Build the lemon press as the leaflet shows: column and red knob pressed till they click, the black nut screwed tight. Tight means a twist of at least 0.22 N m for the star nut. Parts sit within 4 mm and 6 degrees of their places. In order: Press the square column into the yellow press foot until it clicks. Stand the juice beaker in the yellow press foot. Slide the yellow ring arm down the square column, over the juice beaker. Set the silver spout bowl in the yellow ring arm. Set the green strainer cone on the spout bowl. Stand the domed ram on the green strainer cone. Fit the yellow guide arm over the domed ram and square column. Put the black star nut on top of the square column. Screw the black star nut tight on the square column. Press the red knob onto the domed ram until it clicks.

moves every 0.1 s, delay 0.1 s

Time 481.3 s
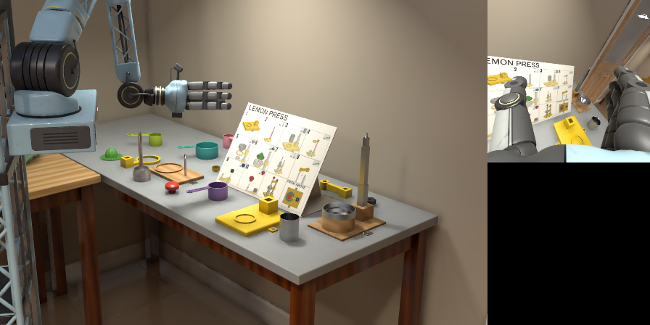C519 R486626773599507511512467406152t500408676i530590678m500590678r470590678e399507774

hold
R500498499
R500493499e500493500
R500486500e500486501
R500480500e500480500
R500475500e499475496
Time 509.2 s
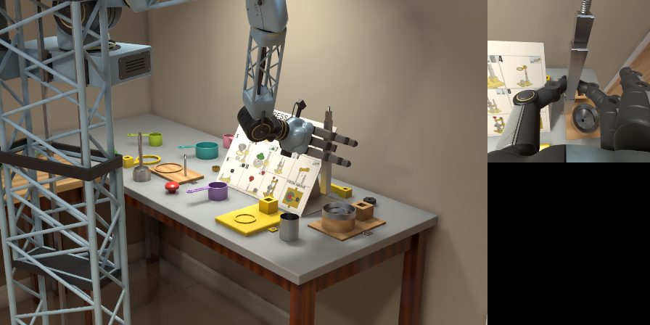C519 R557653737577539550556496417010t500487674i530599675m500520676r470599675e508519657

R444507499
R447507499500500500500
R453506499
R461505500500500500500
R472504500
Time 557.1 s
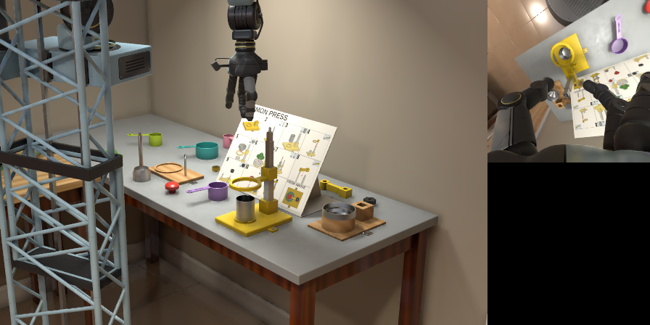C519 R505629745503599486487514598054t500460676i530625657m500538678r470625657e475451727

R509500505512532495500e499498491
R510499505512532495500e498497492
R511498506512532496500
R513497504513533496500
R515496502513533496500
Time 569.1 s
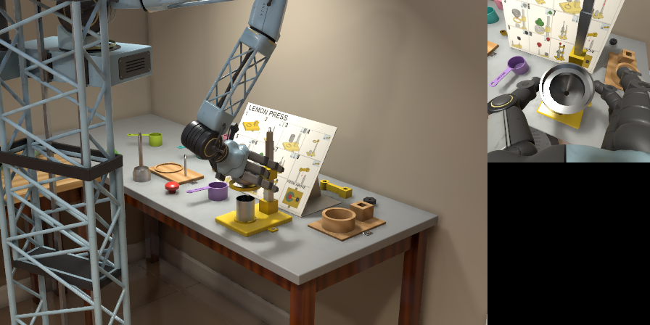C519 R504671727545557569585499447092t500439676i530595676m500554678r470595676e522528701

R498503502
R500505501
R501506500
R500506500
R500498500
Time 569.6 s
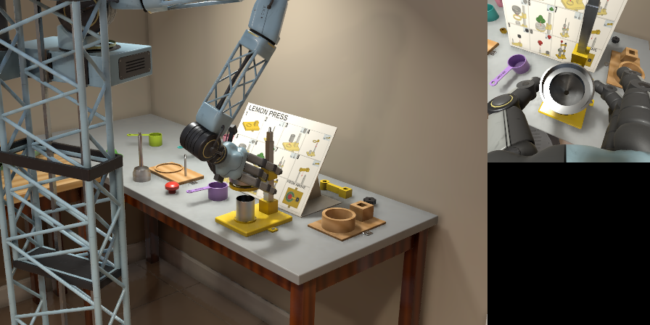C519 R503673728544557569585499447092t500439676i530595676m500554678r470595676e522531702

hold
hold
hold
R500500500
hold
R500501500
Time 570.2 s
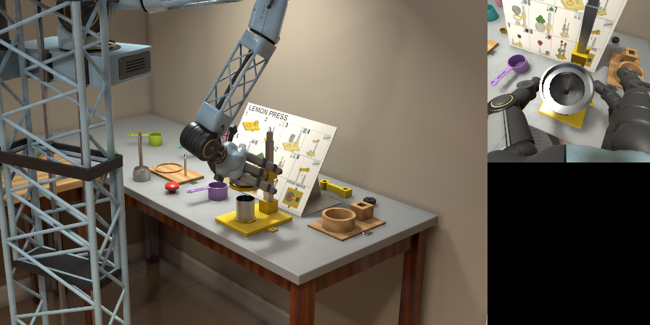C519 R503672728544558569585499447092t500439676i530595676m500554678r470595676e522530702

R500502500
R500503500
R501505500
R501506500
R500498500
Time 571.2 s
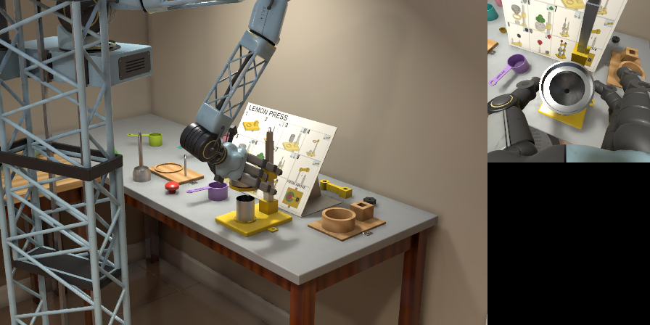C519 R503673728544557569585499447092t500439676i530595676m500554678r470595676e522530702

R500498500499500501500
R500496500497500502500
R500496501495500503500
R501497501494500504500
R501498501495500504500
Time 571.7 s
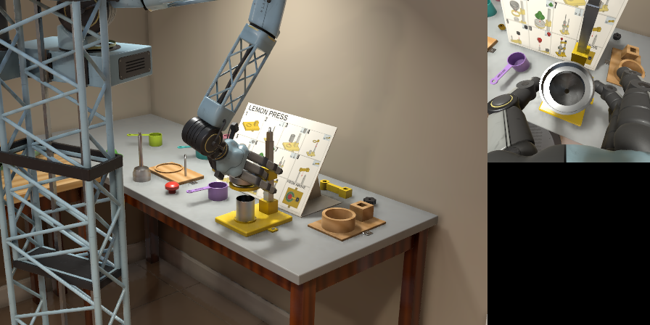C519 R503672728542562566585499447092t500439676i530595676m500554678r470595676e522526705

R500498501496500503500
R500499500497500502500
hold
R500500500
hold
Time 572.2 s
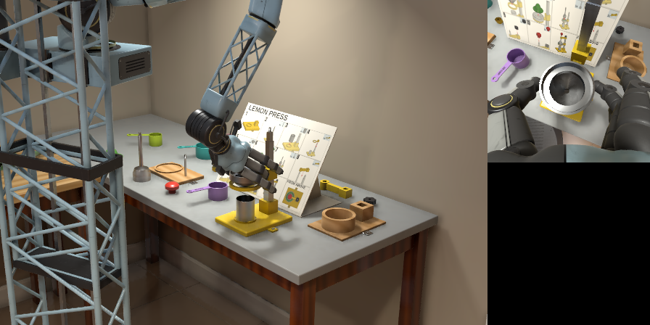C519 R504672728540567562585499447092t500439676i530595676m500554678r470595676e521521710

hold
hold
R500501500
R500502500
R500504500
R500505500
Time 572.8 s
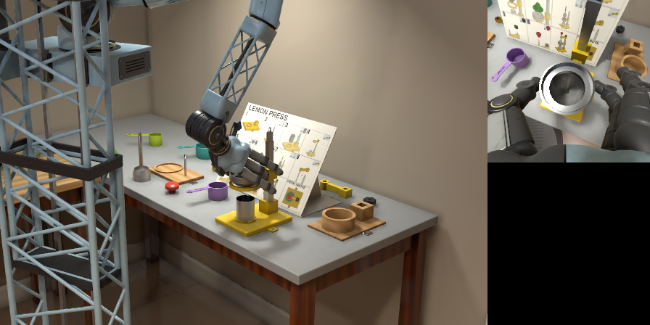C519 R503672728540567562585499447092t500439676i530595676m500554678r470595676e521521710

R500506500
R500500500
R501498501
hold
hold
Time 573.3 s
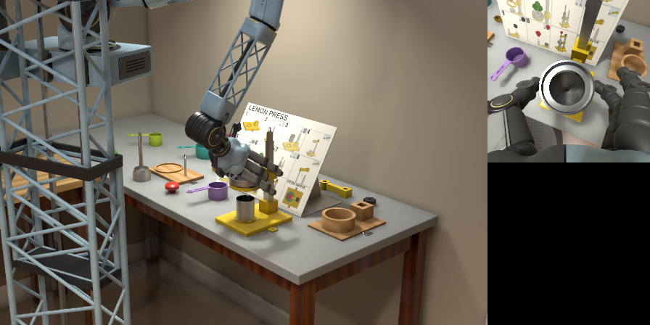C519 R503673728540567562585499447092t500439676i530595676m500554678r470595676e521522710

hold
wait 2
R500501500
R500503500
R500505501
R501506501
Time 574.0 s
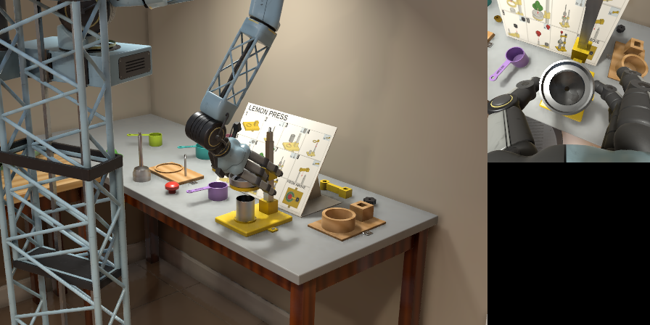C519 R503673728540567562585499447092t500439675i530595676m500554678r470595676e521523710

R501506501
R501499500
hold
hold
hold
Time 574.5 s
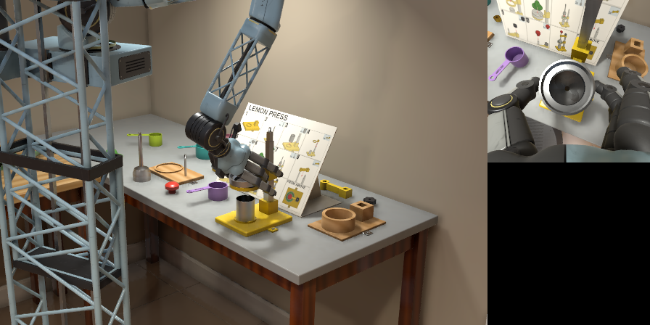C519 R503674728540567562585499447092t500438675i530595676m500554678r470595676e521523710

hold
hold
R500498501499500501500
R500496501497500502500
R500496501496500503500
R501497501494500503500
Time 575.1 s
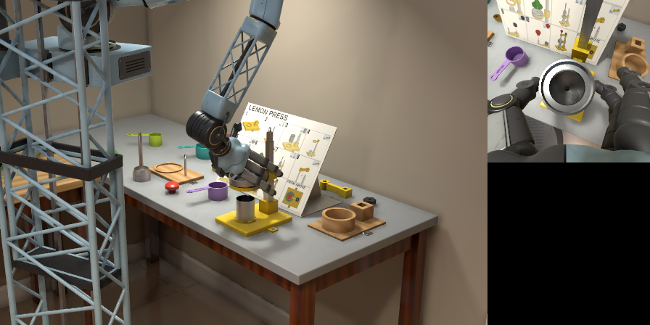C519 R503673728539569561585500447092t500438675i530595676m500554678r470595676e521521711

R501499501493500504500
R500499502493500504500
R500498501494500504500
R500498500495500503500
hold
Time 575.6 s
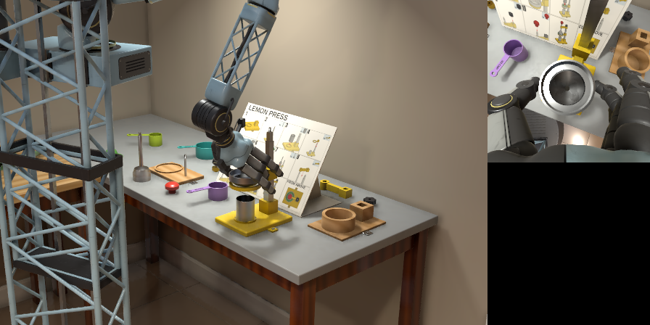C519 R504672729533578552585500447092t500438675i530595676m500554678r470595676e517511722

hold
hold
hold
R500502500
R500504500
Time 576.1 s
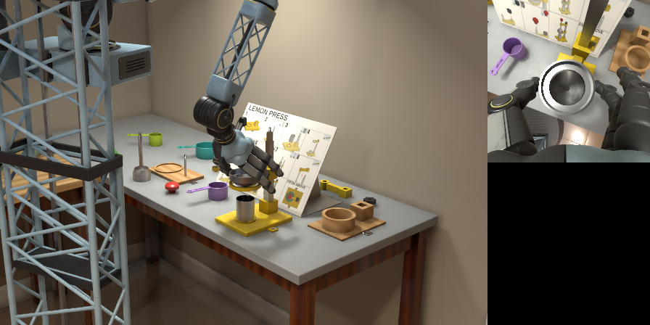C519 R504672729533579551585499447092t500438675i530595676m500554678r470595676e517511722

R500505500
R500505500
R500505501
R501504501
R500500500
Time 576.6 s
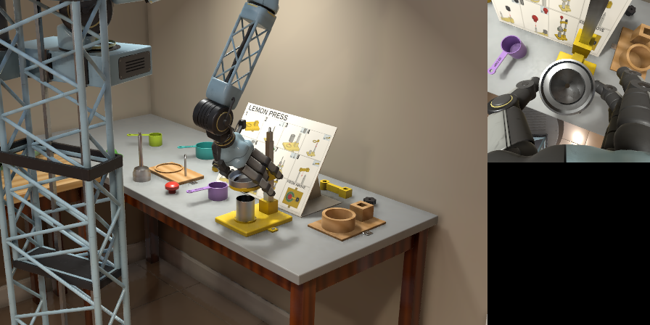C519 R503674728533579551585499447092t500438675i530595676m500554678r470595676e518513722

R500498501
hold
hold
hold
hold
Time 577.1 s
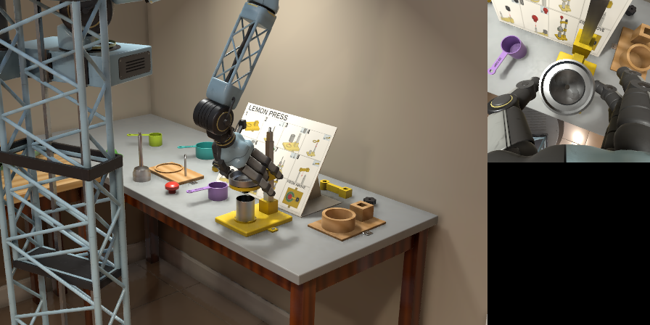C519 R503674728533579551585499447092t500438675i530595676m500554678r470595676e518513722

R500499500
hold
hold
R499500499
R499501499501500499500
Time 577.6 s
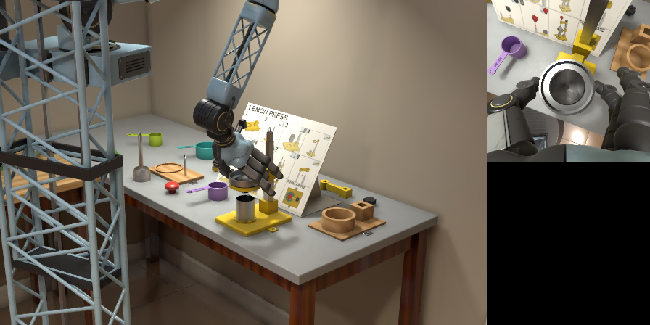C519 R503674728533579551585499447092t500438675i530595676m500554678r470595676e518513722

R499502499502500499500
R499502500503500499500
R500502500503500499500
R500502500502500498500
R500502500502500498500
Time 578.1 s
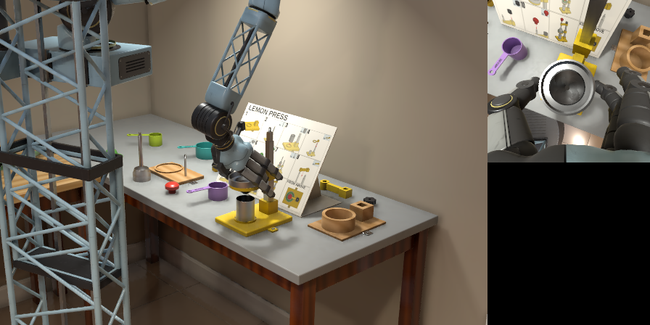C519 R503675728534577554585500447092t500439675i530595676m500554678r470595676e519516719

R500502500502500499500
R501502500
R501502500
hold
R500499500
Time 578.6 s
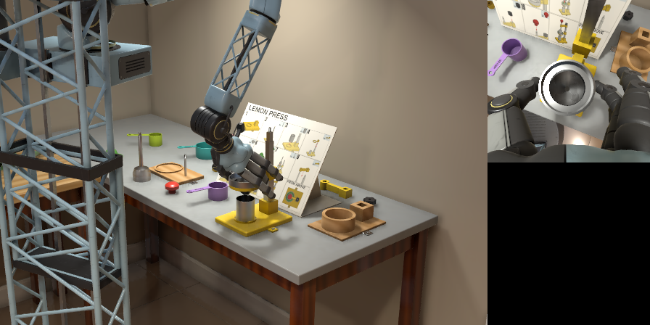C519 R503676728535575556585500447092t500439675i530595676m500554678r470595676e520518717

hold
hold
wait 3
Rt500510501m500486499
Rt500501500m500499500
Rt500499500m500501500
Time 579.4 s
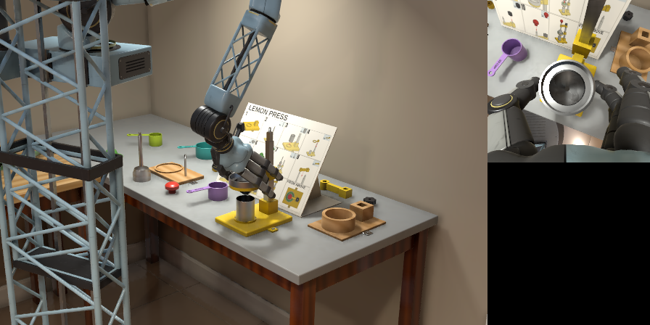C519 R503676728535575556585500447093t500438676i530595676m500554678r470595676e520518717

hold
Rt500499500m500500501
R500499500t500499500m500501500
Rt500495501m500504500
Rt500488501i500514492m500508500r500514492
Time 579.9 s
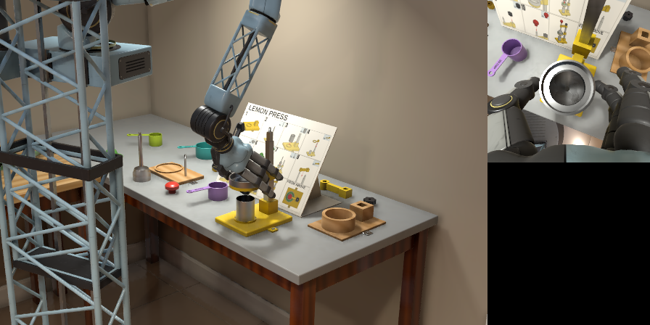C519 R503675728535575556585500447097t500436676i530595676m500557678r470595676e520518717

Rt500488501i500520489m500510500r500520488
Rt500491500i500522487m500509500r500522486
R498497498i500517488r500516489
R495491493t500499500i500511491r500511491
R491485489501500499500i500508493m500496500r500508494
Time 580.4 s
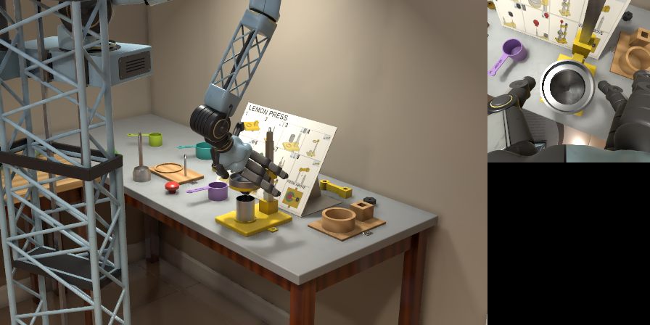C519 R503675728535575556585500447121t500424676i530618662m500568678r470619662e520517717

R486480487502499499500t500505500m500492500
R482479493503496498500t500508499m500489500
R479480504506493497500t500511499m500488500
R475484517509491496500t500511499m500488500
R472488528511489495500t500509500m500488500
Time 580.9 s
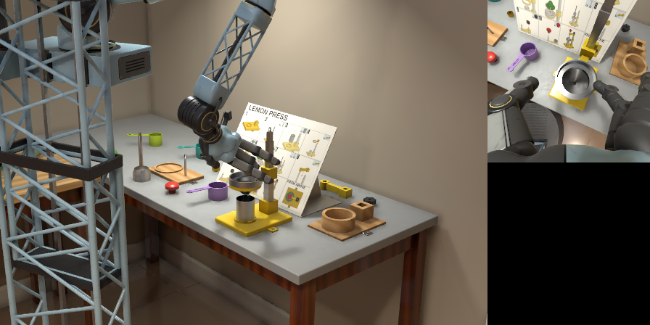C519 R492663727534569564589499454098t500434676i530624657m500555678r470625657e519514709

R472492538512488495500t500508500m500488500e507524502
R472495546512487496500t500508500m500489500
R474499550512488496500t500509500m500495500
R476501551511490497500t500510500m500496500
R479503552509492498500t500510500
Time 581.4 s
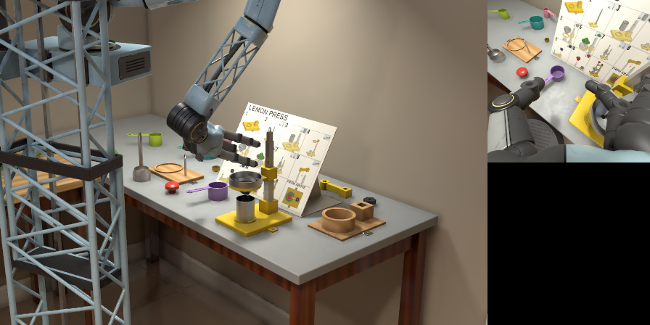C519 R480661749524553581596499472076t500443676i530624657m500542678r470625657e521524712

R481505553506494499500t500510500
R482507554503496499500t500501500m500498500
R484508554500499500500t500510499i500497503m500482496r500496503
R486509555497502501500t500501500i500501500m500500499r500499500e494506546
R487509555494504502500t500505500m500503500r500501500
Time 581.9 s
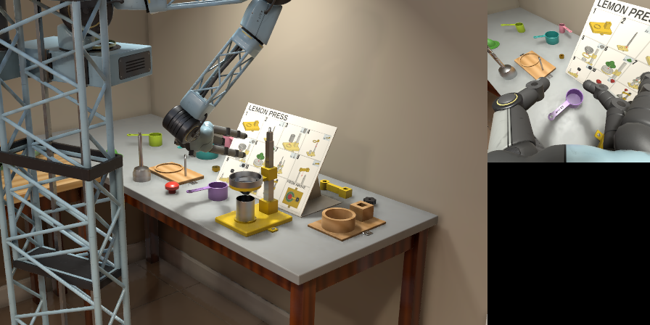C519 R470664781520548585598499478053t500455676i530624658m500531676r470622659e521535733

R487509555491507502500i500501499
R487508555490508502500
R483506554490508502500t500502500i500502498
R478502553491507502500t500501500
R473498550493506502500
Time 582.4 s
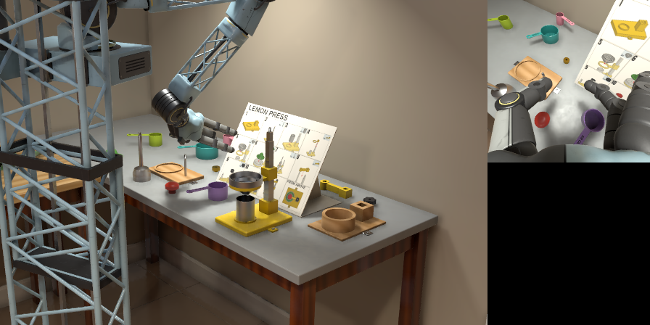C519 R463668810528562574594499466060t500457676i530623659m500540678r470625657e512532760

R469496547495505502500
R466496546496503501500
R465498545497502501500
R465498545497502501500
R465498544497501501500
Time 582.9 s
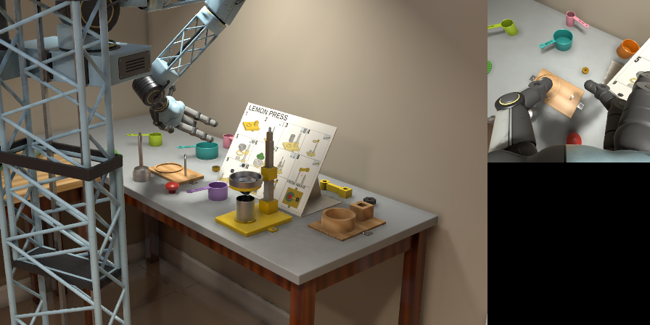C519 R446667835531568567591498460060t500457676i530623658m500540678r470625657e499531784

R464497544497501500500
R463496544498500501500
R461496542498500501500
R460500538
R456506535
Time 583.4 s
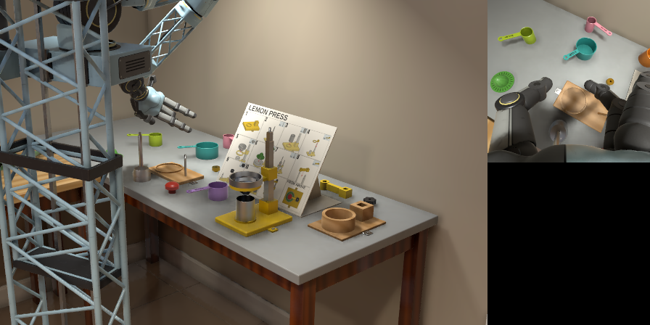C519 R428666856531571564591498459060t500457676i530623658m500540678r470625657e485530799

R454511532
R454516528501499499500
R454519526502499499500
R453522523503500499500e463536525
R453524522503500499500
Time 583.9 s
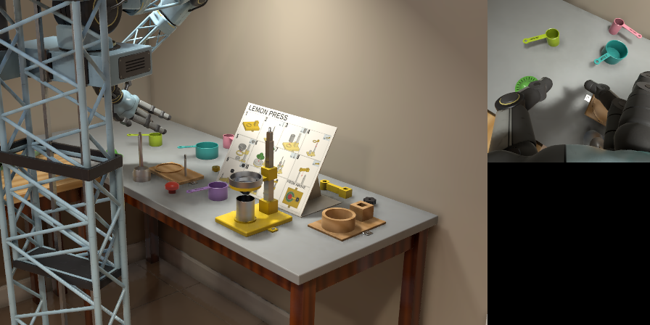C519 R404674873531570565591497459060t500457676i530623658m500540678r470625657e465541817

R454526520503499499500
R456526520503499499500
R460525517503500499500
R467522515
R476519511502499500500
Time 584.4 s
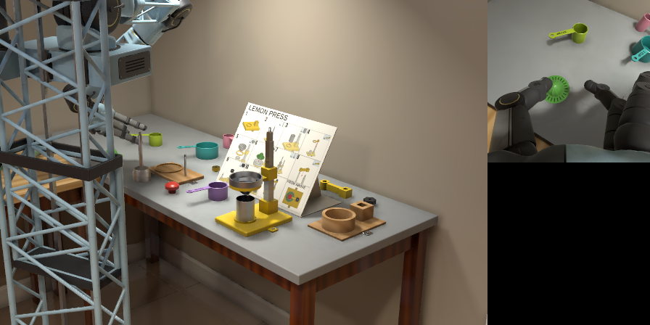C519 R379688885533565568591497459060t500457676i530623658m500540678r470625657e439563828

R485515509502499500500
R493510505
hold
R500500500
hold
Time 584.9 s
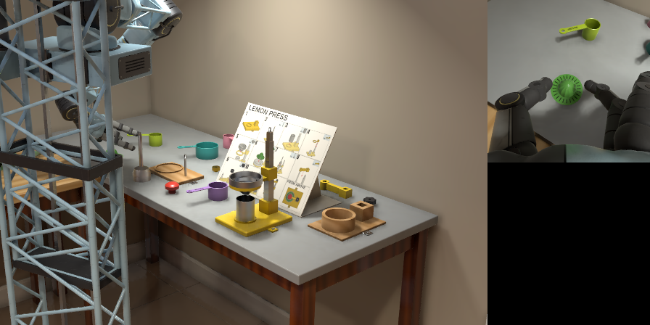C519 R375693887533564569591497459060t500457676i530623658m500540678r470625657e434567829

hold
hold
R501507501
R501515502
R502521504
R502522506t500502500i500502498m500499500
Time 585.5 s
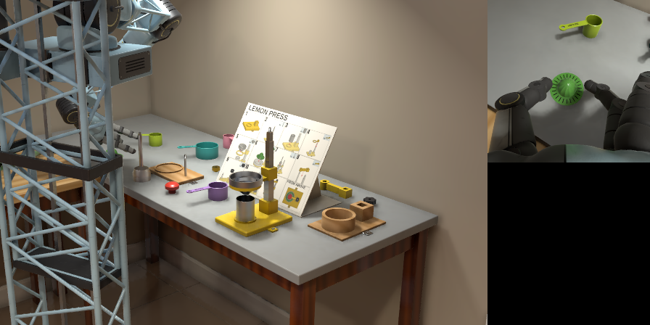C519 R376698888533564569591497459060t500457676i530623658m500540678r470625657e433571829

R503520505t500505500m500495500
R503515504
R502507503t500505500i500502498
R500502501t500501500m500500501
Rt500503499i500501499m500495499r500498502
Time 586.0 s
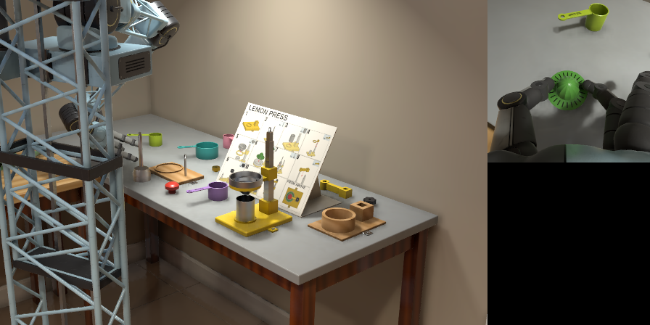C519 R377705890533564569591497459051t500462676i530622659m500536678r470625657e432575829

Rt500501500i500503497m500499500r500500501
Rt500505500i500503497m500496500
Rt500508500m500494500
Rt500510500m500491500
Rt500512500m500489500r500501499
Rt500501500m500498500
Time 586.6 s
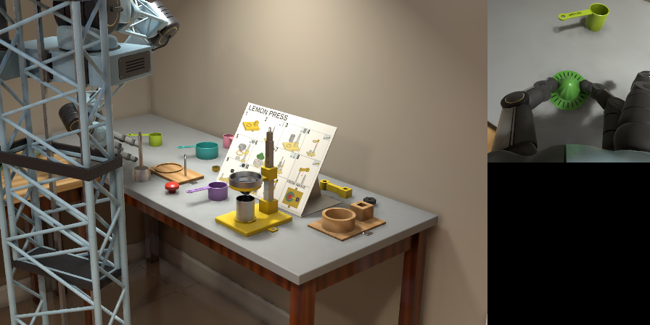C519 R377705890533564569591497459039t500468676i530621660m500531678r470623658e432575829

Rt500503498i500501499m500492497r500499501
Rt500506497i500497502m500486495r500495504
Rt500508497i500493505m500484495r500491507
Rt500510497i500493506r500491507
Ri500495503r500492506
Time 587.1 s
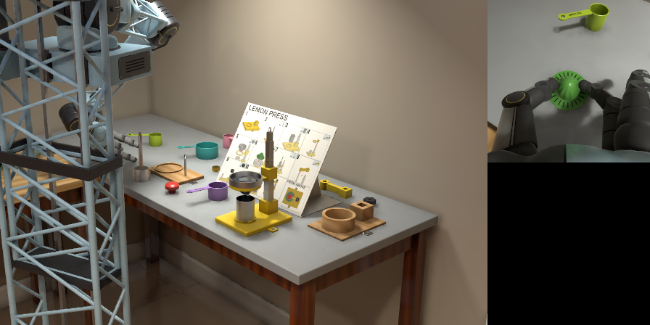C519 R377705890533564569591497459037t500468676i530613667m500529678r470617663e432575829

Ri500498501r500492505
Ri500497502r500492505
R500499499i500493504r500492505
R501492499r500492505
R502483499500501500500i500496502r500492504e508490500
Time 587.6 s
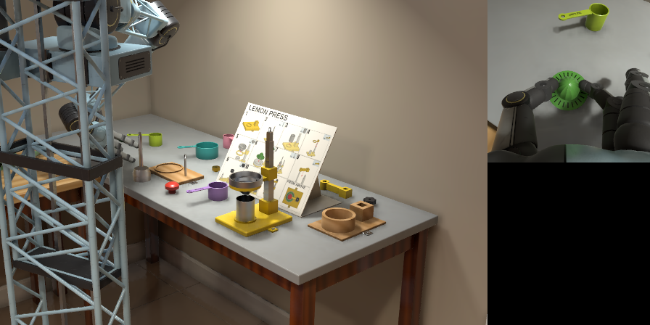C519 R377705890533564569591497459037t500469675i530606671m500529678r470606671e432575829

R508474497500502500500i500496502
R516468493500503500500i500496502r500496502
R524463488500506500500i500495502r500496502
R530462485500508500500
R535463482500509499500i500496501
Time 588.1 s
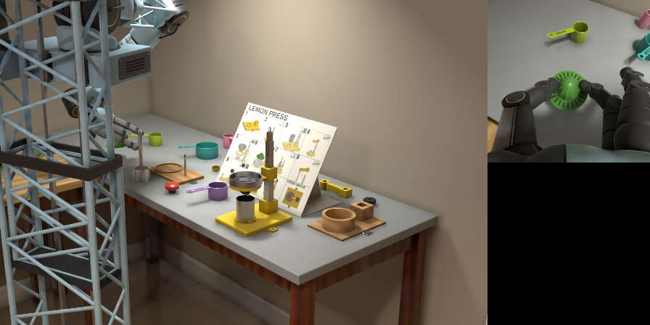C519 R386687885538564566588498452037t500469675i530598675m500529678r470596676e443562827

R538464481500509499500i500496501r500498500
R539465480500510500500e531474488
R539466479500511500500e532477486
R540467477500511499500
R540468476500511499500
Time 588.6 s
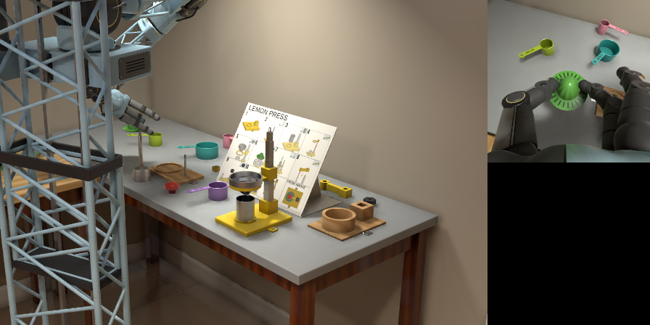C519 R404670875548565560579498439037t500469675i530594676m500529678r470594676e456551822

R540470475500512499500
R539471474500513500500
R539473471500514500500e528483480
R538475468500515499500e527487480
R537479464499516499500e525491480
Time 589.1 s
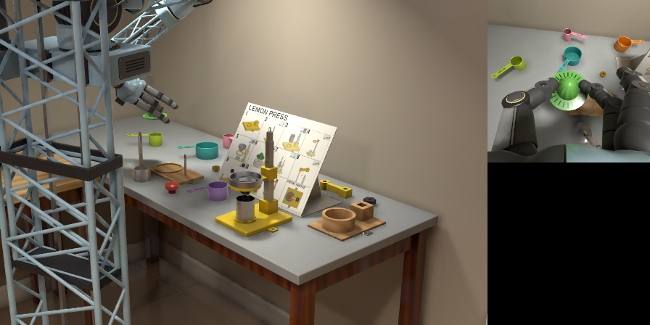C519 R425654860559565548564498423037t500469675i530594676m500529678r470594676e472538812

R535482462500517499500
R534485460500517499500e515484485
R533486459500517500500e507472488
R534485459500517499500e501461490
R535485459499517499500e507467485
